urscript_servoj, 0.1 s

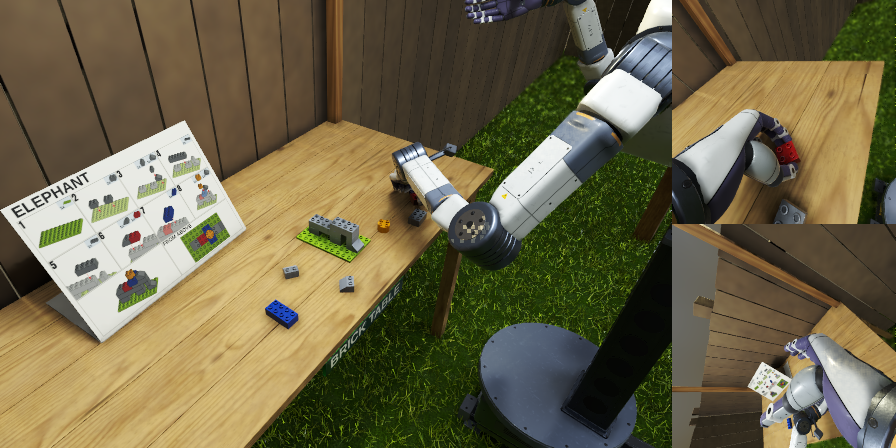R joints 33 33 -10 133 -120 66 -62, 498 -83 482, 16 98 7, 90 -12 -41, 96, tips 15 -12 123, 21 106 124, 4 106 125, -13 107 122, -28 104 102. L joints 20 41 -40 97 63 -51 -3, 487 147 18, -18 -25 -95, -81 58 0, 30, tips 15 -23 125, 24 -68 126, 6 -67 126, -10 -40 66, -21 -39 60. Torso joints 754. Base. Camera -49 1059 735, 53 -58 -62, -73 -68 0
servoj([0.5675, 0.5740, -0.1729, 2.3260, -2.0975, 1.1510, -1.0903]) # right
rq_move(0) # right
set_thumb([0.015, -0.012, 0.123]) # right
set_index([0.021, 0.106, 0.124]) # right
set_middle([0.004, 0.106, 0.125]) # right
set_ring([-0.013, 0.107, 0.122]) # right
set_little([-0.028, 0.104, 0.102]) # right
servoj([0.3417, 0.7100, -0.6945, 1.6941, 1.1011, -0.8856, -0.0463]) # left
rq_move(176) # left
set_thumb([0.015, -0.023, 0.125]) # left
set_index([0.024, -0.068, 0.126]) # left
set_middle([0.006, -0.067, 0.126]) # left
set_ring([-0.010, -0.040, 0.066]) # left
set_little([-0.021, -0.039, 0.060]) # left
set_torso([0.754])
set_base([0.000, 0.000, 0.0000])

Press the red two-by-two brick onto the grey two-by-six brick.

servoj([0.3425, 0.7110, -0.6939, 1.6948, 1.1012, -0.8865, -0.0456]) # left
rq_move(217) # left
set_thumb([0.015, -0.026, 0.124]) # left
set_index([0.024, -0.064, 0.126]) # left
set_middle([0.006, -0.065, 0.126]) # left
set_ring([-0.010, -0.040, 0.065]) # left
